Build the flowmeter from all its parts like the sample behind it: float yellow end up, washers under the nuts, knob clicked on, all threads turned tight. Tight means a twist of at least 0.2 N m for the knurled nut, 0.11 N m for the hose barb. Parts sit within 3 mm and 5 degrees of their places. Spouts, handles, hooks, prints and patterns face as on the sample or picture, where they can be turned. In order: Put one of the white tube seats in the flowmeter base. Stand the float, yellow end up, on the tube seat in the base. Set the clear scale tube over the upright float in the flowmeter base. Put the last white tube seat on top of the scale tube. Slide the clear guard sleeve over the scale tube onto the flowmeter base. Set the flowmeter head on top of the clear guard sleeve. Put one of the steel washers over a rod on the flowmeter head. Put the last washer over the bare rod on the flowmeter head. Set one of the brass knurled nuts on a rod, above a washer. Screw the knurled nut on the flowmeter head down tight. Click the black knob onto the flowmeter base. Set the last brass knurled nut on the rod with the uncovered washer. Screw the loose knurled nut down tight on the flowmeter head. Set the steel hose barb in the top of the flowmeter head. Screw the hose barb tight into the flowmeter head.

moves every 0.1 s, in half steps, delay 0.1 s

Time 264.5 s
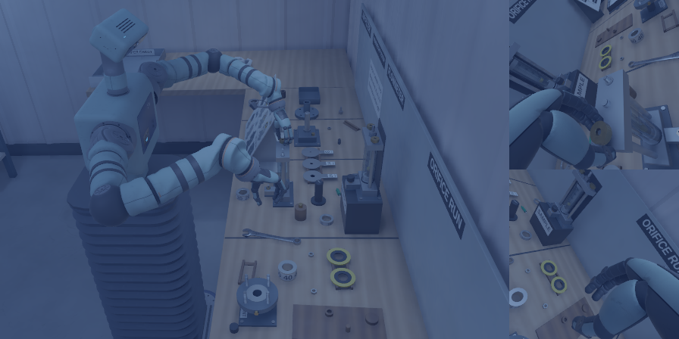C535 R501696492500600500595500530031t513518604i520561605m505561606e415666452 L517735633499600501435498576029t513482605i520440605m506440605e450679699

L498496498500400498500
L500496500500398498500
L500496500500398498500
L498496500500398500500
L498496500502398500500
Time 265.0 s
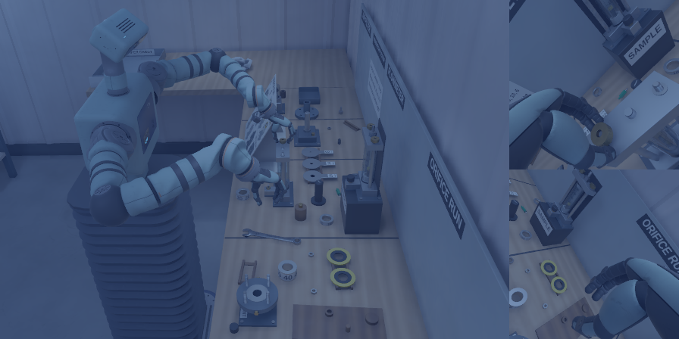C535 R501696492500600500595500530031t513518604i520561605m505561606e415666452 L517735633500600499401500490029t513482605i520440605m506440605e455679694

L498496500504422499500
L496496501502464500500
hold
hold
hold
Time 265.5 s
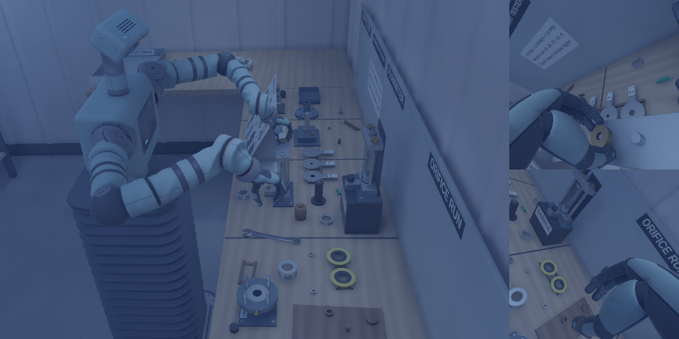C535 R501696491500600500595500530031t513518604i520561605m505561606e415665452 L517735632500600500420500440029t513482605i520440605m506439605e463678684

hold
Lt500497500i500502500m500502500
Lt500495500i500504500m500504500
Lt500495500i500504500
Lt501500500i500504500m500504500
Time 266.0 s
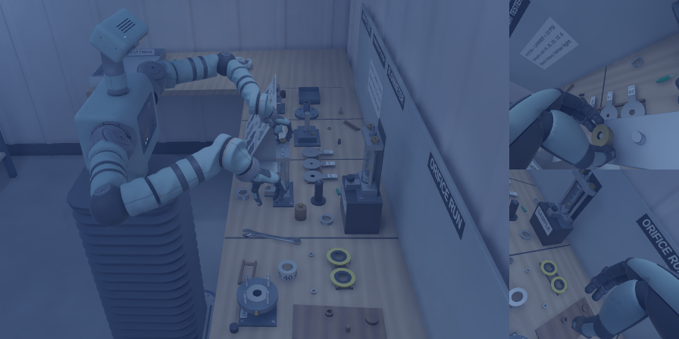C535 R501696492500600500595500530031t513518604i520561605m505561606e415666452 L517735632500600500420500440026t513480605i520442605m506441605e463678684

Lt500501499i500504500m500504500
Li500504500m500504500
Li500499500m500504500
Lm500504500
Lm500502500
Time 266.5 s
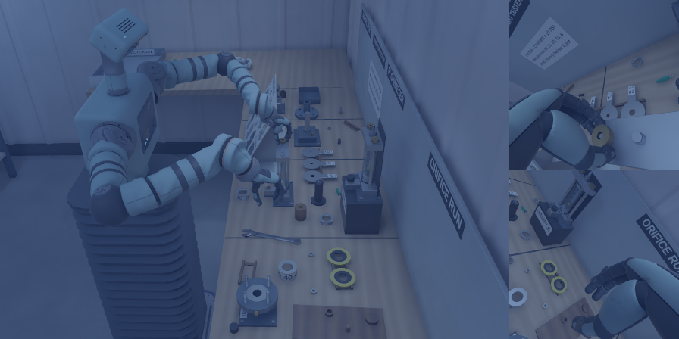C535 R501696492500600500595500530031t513518604i520561605m505561606e415665452 L517735633500600500420500440022t512481604i520445605m506447605e463678684

Lt501490499i499506499m500503499
Lt501484497i498510498m499506497
Lt501488497i499508498m499505497
L498498500500506500500t501486497i499508498m499507497
L498498502500542500500t501484495i499509497
L498498502498582502500t502482495m500508497e459506554
